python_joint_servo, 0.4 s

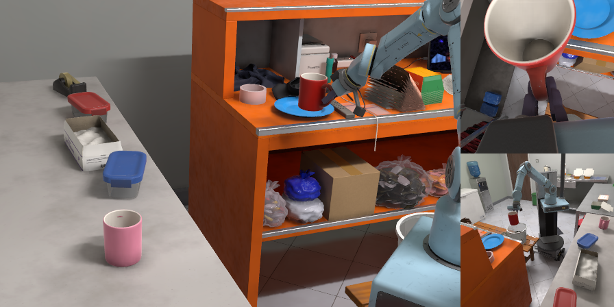R joints 67 44 32 96 16 10 -58, 566 -421 1026, 67 -14 -73, -21 -98 0, 14. Torso joints 575. Base. Camera -103 1243 1601, 47 -79 -39, -85 -52 5
arm.servo_j([1.174, 0.775, 0.566, 1.671, 0.277, 0.182, -1.014])
arm.gripper.move(0.014)
torso.move(0.575)
base.move(0.000, 0.000, 0.000)

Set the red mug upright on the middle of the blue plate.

arm.servo_j([1.180, 0.775, 0.574, 1.675, 0.279, 0.173, -1.015])
arm.gripper.move(0.000)
base.move(0.000, 0.000, -0.099)
